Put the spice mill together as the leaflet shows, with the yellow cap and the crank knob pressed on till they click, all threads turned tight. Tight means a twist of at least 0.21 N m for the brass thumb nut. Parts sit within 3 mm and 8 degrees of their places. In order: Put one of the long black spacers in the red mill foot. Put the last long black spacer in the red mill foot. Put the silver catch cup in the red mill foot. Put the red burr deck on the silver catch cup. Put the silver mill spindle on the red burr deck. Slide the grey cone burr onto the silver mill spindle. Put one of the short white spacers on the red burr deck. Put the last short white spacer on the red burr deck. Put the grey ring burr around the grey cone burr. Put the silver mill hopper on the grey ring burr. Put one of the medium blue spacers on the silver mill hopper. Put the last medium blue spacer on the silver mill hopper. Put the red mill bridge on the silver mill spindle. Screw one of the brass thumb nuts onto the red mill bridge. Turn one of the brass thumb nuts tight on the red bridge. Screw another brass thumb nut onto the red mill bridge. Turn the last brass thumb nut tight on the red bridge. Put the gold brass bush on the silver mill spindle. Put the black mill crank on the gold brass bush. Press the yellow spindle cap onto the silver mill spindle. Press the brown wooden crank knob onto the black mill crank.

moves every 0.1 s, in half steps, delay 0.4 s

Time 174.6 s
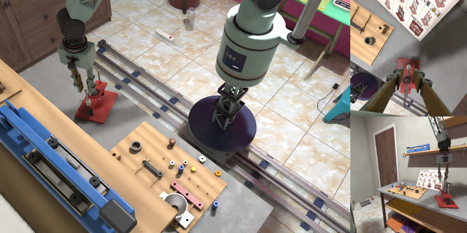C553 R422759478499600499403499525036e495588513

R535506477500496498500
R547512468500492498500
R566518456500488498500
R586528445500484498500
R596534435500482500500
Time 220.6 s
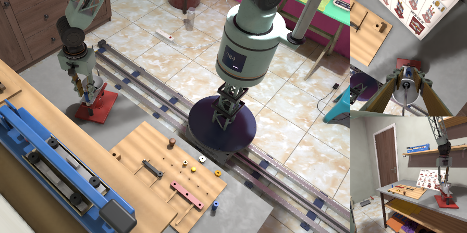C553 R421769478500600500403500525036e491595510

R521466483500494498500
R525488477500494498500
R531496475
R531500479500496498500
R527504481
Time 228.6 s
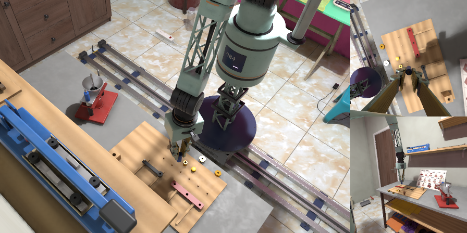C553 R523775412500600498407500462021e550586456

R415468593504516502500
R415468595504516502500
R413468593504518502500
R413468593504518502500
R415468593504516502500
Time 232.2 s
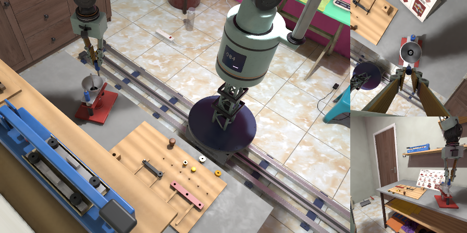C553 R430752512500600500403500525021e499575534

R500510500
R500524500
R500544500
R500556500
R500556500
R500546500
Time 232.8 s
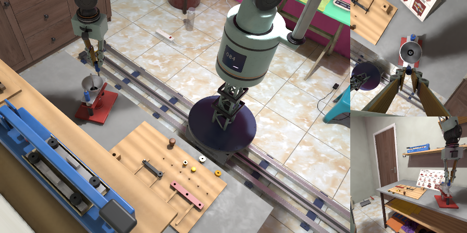C553 R430755512500600500403500525021e498575533

R500530500
R500518500500500500515
R502508500
hold
R500500500
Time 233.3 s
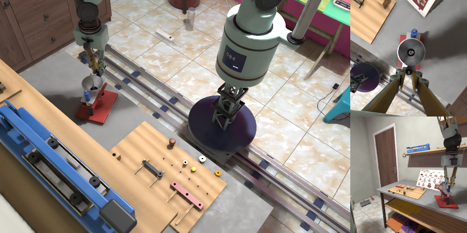C553 R430768512500600500403500525021e492584531

hold
hold
hold
R500486500
R500470498
R506442494
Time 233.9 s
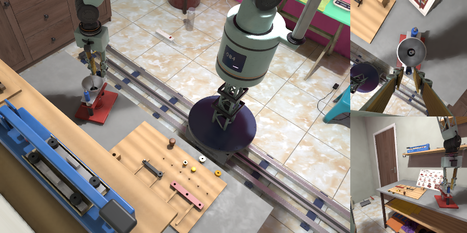C553 R430769512500600500403500525036e490585531

R510424486500498500512
R517426479500494500500
R521444471500492500500
R523466469500492498500
R523474471500492498500
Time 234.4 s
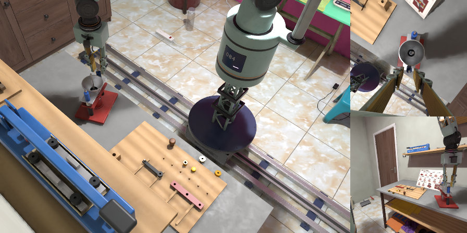C553 R430761512500600500403500525036e494581531

R523480471500492498500
R525484467500494498500
R529494463500496498500
R534508457500494498500
R546520442500488498500
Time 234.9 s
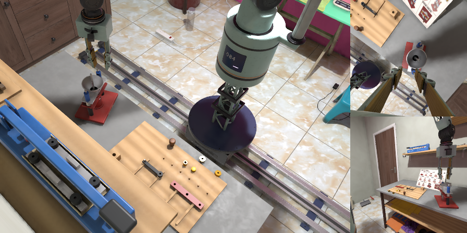C553 R436749504499600500402499518048e504571529

R561528422498482498500
R571532408498478500500
R575534405500476500500
R580534403500476498500
R578534399498476498500
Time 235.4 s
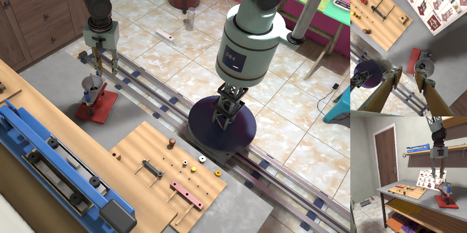C553 R446750492500600501401500510048e509569522

R576534401496476498500
R578534403496476498500
R578536403496476498500
R578536401496476498500
R578534401496476498500
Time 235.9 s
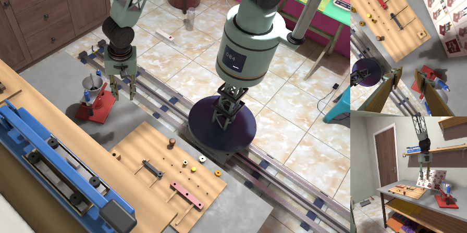C553 R467759466499600502401500488048e516573502

R578534401498474498500
R578534401498474498500
R578536401496476498500
R576534401496476498500
R578534403496476498500
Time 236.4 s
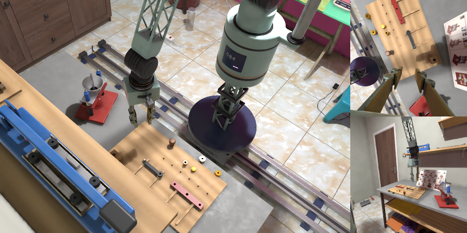C553 R488768440499600501406500466048e526579481

R578536399496476498500
R576536401496476498500
R576534401496476498500
R578534401494476498500
R576536401494476500500
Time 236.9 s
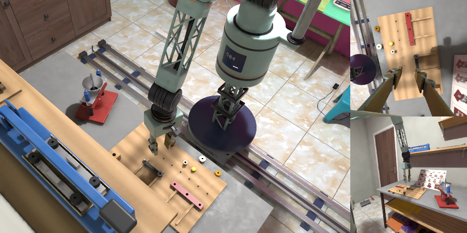C553 R509778413499600502416501445048e539588461

R569540408496478500500
R555548430496484498500
R536552455496490498500
R515542479
R504528490
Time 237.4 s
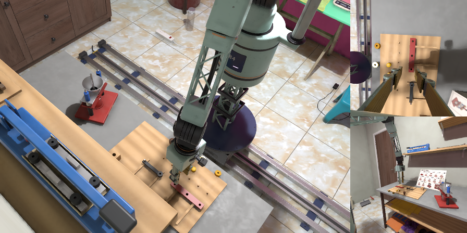C553 R529787387499600502431501428048e554600443

R500514500
R498508500
hold
R498500500498500500500
hold
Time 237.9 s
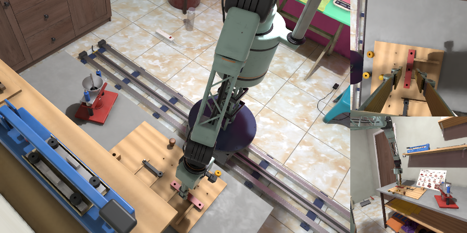C553 R536798379500600502435501424048e559611434

hold
hold
R500508500
R500516500
R500528498
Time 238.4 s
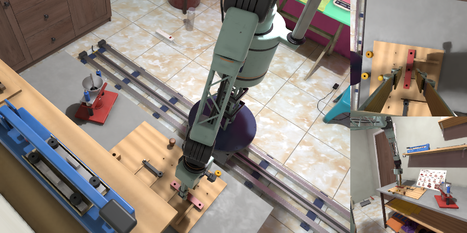C553 R536798379500600500435500424048e559612434

R500532498
R502530500
R500520500
R500508500
hold
hold
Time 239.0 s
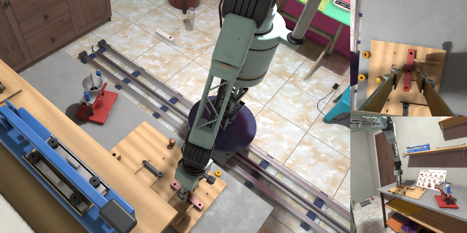C553 R536803379500600500435500424048e558616432

R500500500500500500467
hold
hold
hold
hold
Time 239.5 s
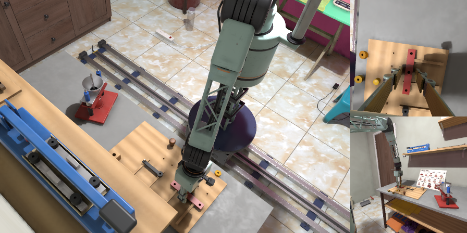C553 R536806379500600500435500424048e557618431

hold
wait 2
R500486502
R496470504
R485446515500502500500
R473434529500506500500
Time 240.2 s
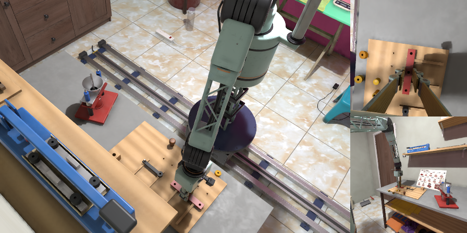C553 R536806379500600500435500424026e557618431

R450434552500514498500
R429444576502522498500
R419454587504524498500
R417458587504524498500
R417460587504526500500
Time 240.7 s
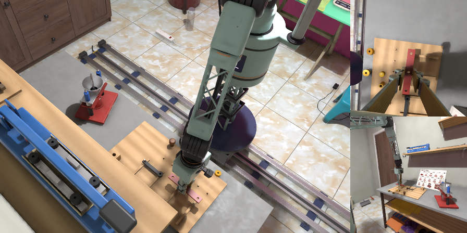C553 R532794383499600499433499426026e557609436

R417460587504526500500
R419458587504524500500
R419458587504524500500
R417460587504524502500
R417458589504524502500
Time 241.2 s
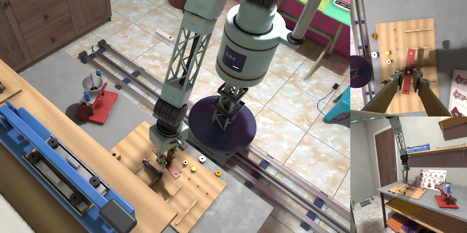C553 R510782406500600499418500443026e542595453

R417458587504526502500
R417460587504526500500
R417460587504524500500
R417460587502524500500
R419458587502524502500
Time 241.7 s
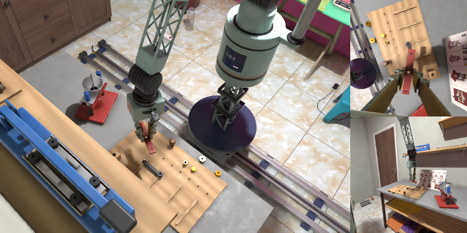C553 R488771429500600499407500463026e529585472

R417460587504526502500
R417458587504526502500
R417460587504524502500
R417460587504524502500
R417458587502524502500
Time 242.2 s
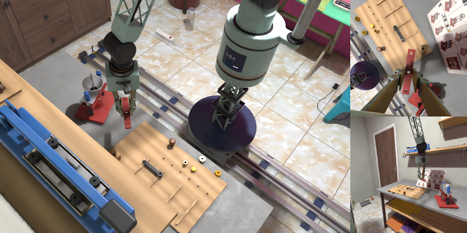C553 R466760452501600498401500485026e518578492

R415458587502524502500
R417460587502524502500
R421466581504524500500
R429478574504520500500
R448506556504514502500
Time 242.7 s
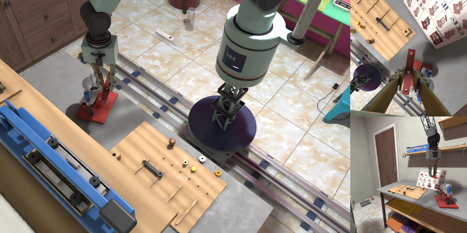C553 R444749475501600499400501508026e510573510

R467532535
R483536515502502504500
R496524504
R500514500
hold
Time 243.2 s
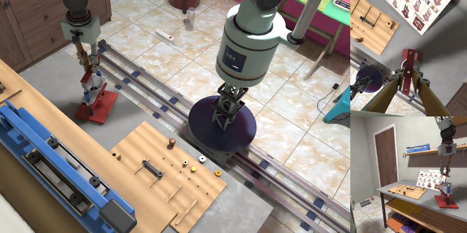C553 R426744494502600499403502525026e503574524

R500502500
hold
hold
hold
R500504498
